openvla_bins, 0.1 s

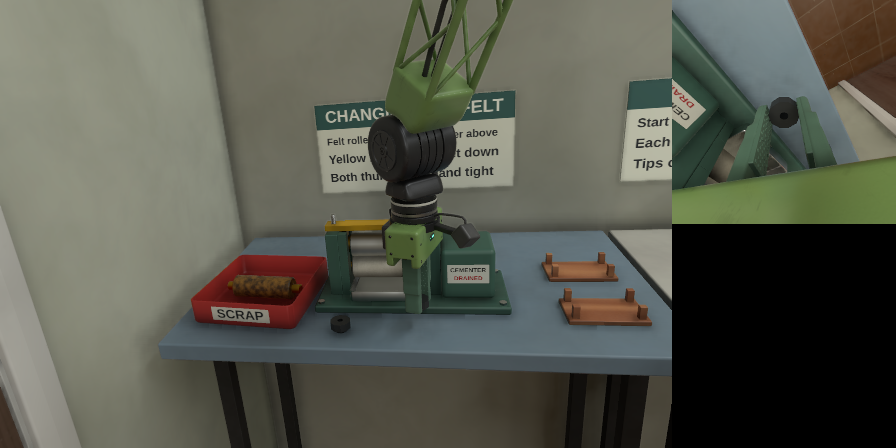R 123 122 736, 9 94 33, -46 33 -82, 29. Base. Camera 411, -9 -94 -33

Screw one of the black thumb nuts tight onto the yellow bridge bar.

128 118 128 125 102 119 37 128 128 128
